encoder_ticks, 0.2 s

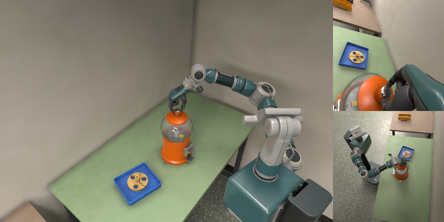R joints 109 37 -87 82 112 -71 -16, 588 -45 1173, 0 -2 -100, 45 89 -2, 14, tips 13 26 124, 15 67 125, 7 43 66, -10 40 59, -21 40 54. Torso joints 687. Base. Camera -162 555 1910, 64 -46 -61, -59 -81 -1
3286,2464,1058,2983,3325,1239,1871,14,13,26,124,15,67,125,7,43,66,-10,40,59,-21,40,54,687,0,0,2048

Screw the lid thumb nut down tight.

3370,2480,964,3103,3160,1298,2287,0,19,45,119,18,49,120,7,43,63,-10,41,57,-21,41,52,686,0,0,2048
